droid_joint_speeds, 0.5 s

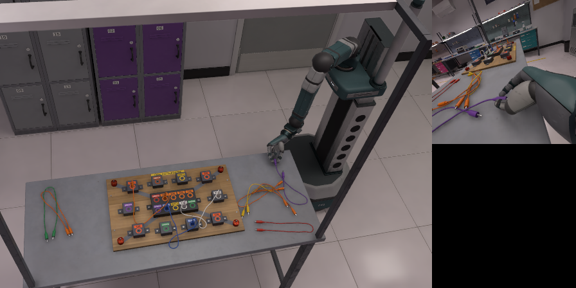R joints -37 67 106 -59 71, 536 406 26, 18 85 -50, 98 -21 0, 1, tips 16 35 124, 16 58 125, 7 45 65. Torso joints 744. Base. Camera 1335 1668 1846, -22 -60 -77, -97 24 10

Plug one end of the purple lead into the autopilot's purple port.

[0.02, 0.09, -0.06, -0.03, 0.00, 1.00, 0.001, 0.003, 0.000, 0.002, -0.002, 0.000, 0.000, 0.000, 0.000, 0.000, 0.000, 0.000, 0.000]
